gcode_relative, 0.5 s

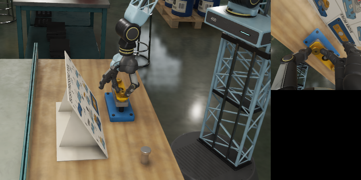R 728 7 134, 0 0 -100, 38 -93 0, 27, tips 0 -26 176, 30 95 176, 0 25 178, -30 106 171. Camera 1528 1165 928, -52 -70 -49, -83 56 9

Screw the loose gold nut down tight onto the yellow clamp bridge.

G91 G1 X-0.4 Y0.7 Z-0.1 A0.2 B-0.2 C55.9 S37.0
M100 (thumb) 0.0 -6.0 -0.4
M100 (index) 0.0 22.1 -13.3
M100 (middle) 0.0 6.3 0.2
M100 (ring) 0.0 16.0 -11.7
